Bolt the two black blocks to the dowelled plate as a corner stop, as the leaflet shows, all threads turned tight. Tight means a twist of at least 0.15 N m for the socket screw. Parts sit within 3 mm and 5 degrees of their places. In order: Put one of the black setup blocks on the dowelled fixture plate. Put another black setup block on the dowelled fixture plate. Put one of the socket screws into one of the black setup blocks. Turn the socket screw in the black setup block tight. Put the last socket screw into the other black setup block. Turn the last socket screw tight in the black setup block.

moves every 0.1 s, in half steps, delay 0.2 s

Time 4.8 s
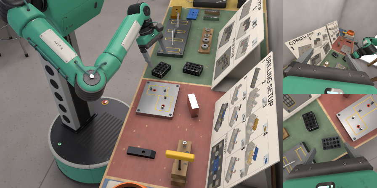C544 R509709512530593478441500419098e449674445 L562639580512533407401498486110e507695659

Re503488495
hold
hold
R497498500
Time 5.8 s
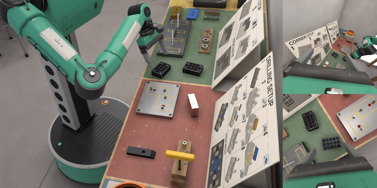C544 R509710512530593478441500419098e450672444 L562639580512533407401498486110e507695659

hold
R499506494e499492494
R501516491e498484489
R505526486500498497500e496482485
R506530485e495490487
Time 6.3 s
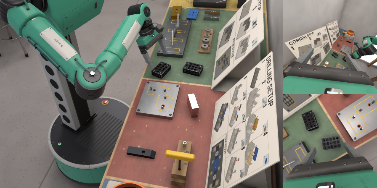C544 R509711511530593478441500419098e450670443 L562639580512533407401498486110e507695659

R504532488
R502530494
R501526498
R501520498
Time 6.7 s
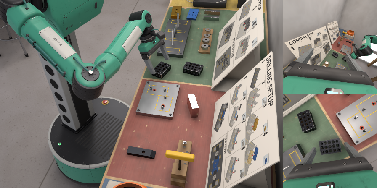C544 R510717509531592478442500419098e448670441 L562639580512534407401498486110e507696659

hold
R498502499
hold
R497498500500500500460
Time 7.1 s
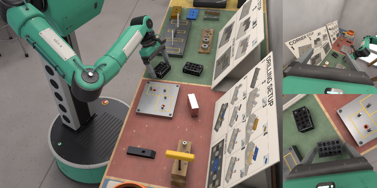C544 R511721508531592478442500419098e448672442 L562639580512533407401498486110e507695659

R497498500500500500460
R497498500500500500460
R497498500500500500490
R497498500500500500490
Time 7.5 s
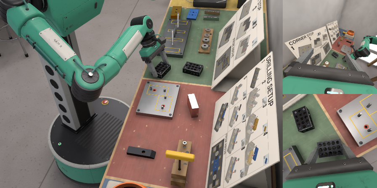C544 R511721508531592478442500419076e448672442 L562639580512533407401498486110e507696659

R497498500500500500490
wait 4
R498486499
R498470496
R496446485500496500500
R494430467500492500500
R496434436498486499500
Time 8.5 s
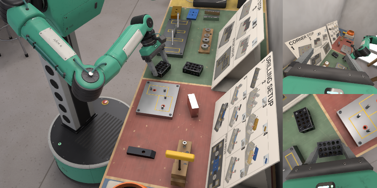C544 R511718508531593478442500419076e448669440 L562639580512533407401498486110e507696659

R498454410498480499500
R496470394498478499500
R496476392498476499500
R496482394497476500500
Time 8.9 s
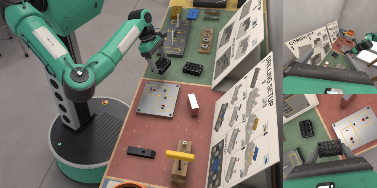C544 R511706493533593482452500412076e437660427 L562639580512533407401498486110e507696659

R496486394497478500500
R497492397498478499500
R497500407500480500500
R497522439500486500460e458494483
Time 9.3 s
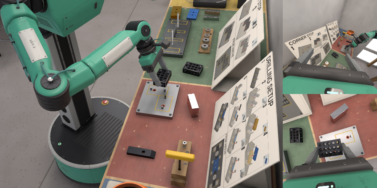C544 R511703470536592488468500405070e421655415 L562639580512533407401498486110e507696659

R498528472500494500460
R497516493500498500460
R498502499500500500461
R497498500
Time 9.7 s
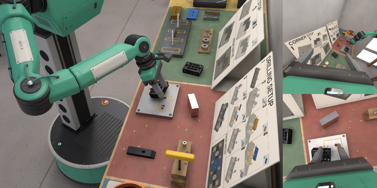C544 R511707459537592491476500403028e415654413 L562639580512534407401498486110e507696659

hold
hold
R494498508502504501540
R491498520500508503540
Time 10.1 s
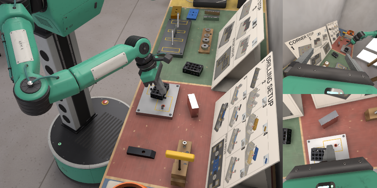C544 R511707459537592491476500403000e415654413 L562639580512533407401498486110e507696659

R486496534502512504540
R484496543503514507540
R484496540503514507540
R486496530502512504531
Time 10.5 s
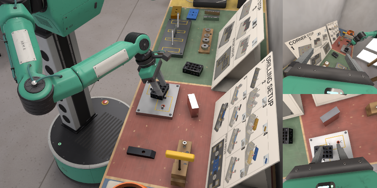C544 R509706466533594490468501405067e419655415 L562639580512533407401498486110e507696659

R489496522502508501500
R492498514502506501500
R493498510500504503500
R495498507
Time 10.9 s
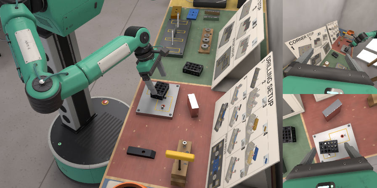C544 R507706471530595488462501407098e422656417 L562639580512533407401498486110e507695659

R497498505
R498498503500502500500
hold
hold
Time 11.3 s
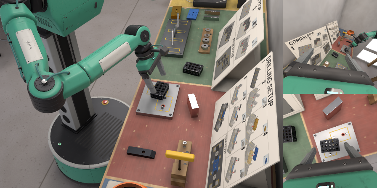C544 R507706472529595488461500408098e423656417 L562639580512533407401498486110e507695659

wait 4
R497498498
hold
hold
hold
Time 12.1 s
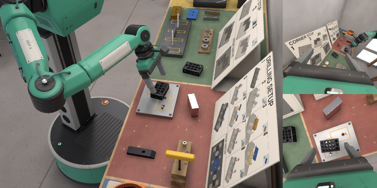C544 R507706472529595488461500408098e423656417 L562639580512533407401498486110e507695659

R497506500500500497500
R499514502498502496500
R500524500498502496500
R501528498498502496500
R501532498498502496500
